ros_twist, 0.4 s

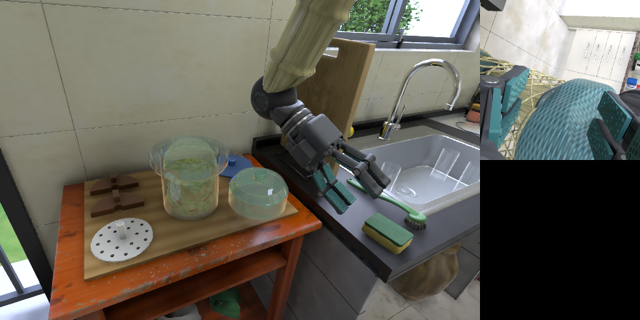R 334 -304 203, -85 -4 -53, -53 17 83, 70. Camera 253 117 463, 56 -66 -50, -74 -67 7

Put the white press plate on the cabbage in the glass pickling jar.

twist: {linear: {x: 0.123, y: 0.103, z: -0.103}, angular: {x: 1.04, y: 0.09, z: 1.61}}
gripper: {position: 0.063}
